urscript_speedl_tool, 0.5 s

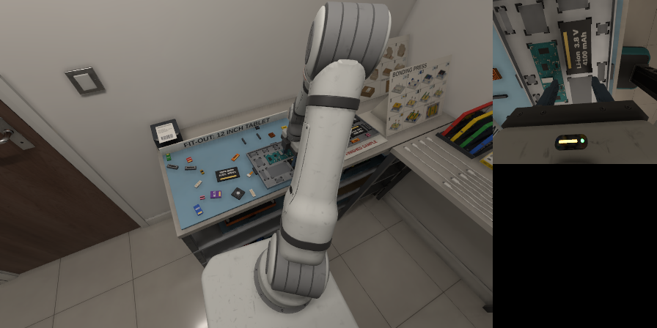R 182 638 544, 0 100 0, 39 0 -92, 64. Base. Head -17 52. Camera 697, 0 78 62, 100 0 0

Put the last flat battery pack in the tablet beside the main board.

speedl(in_tool([-0.221, -0.041, 0.001, 0.00, 0.00, 0.11]), a=5)
rq_move(106)
set_base([0.000, 0.000, 0.000])
set_head([0.00, 0.00])
